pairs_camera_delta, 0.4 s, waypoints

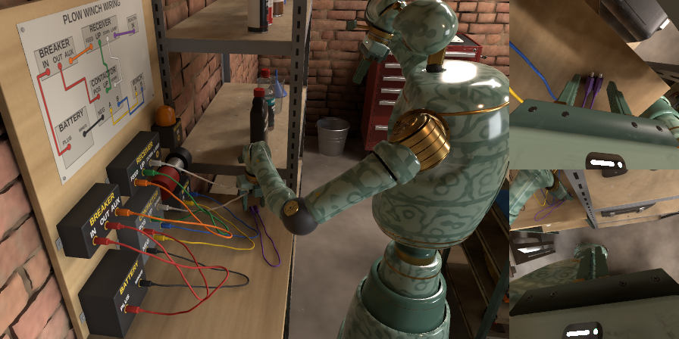R 312 -275 1227, -34 80 49, 6 -50 86, 6. L -4 116 1337, -6 76 65, 95 -15 26, 50. Base. Camera 794, 0 -87 -50

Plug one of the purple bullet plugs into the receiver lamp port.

R: position x=+0 y=+0 z=-1 grip=+2 | L: position x=+2 y=-4 z=-21 rotation rx=+16.5 ry=-2.6 rz=+4.4 | base forward=+0 left=+0 turn_left=+0.0
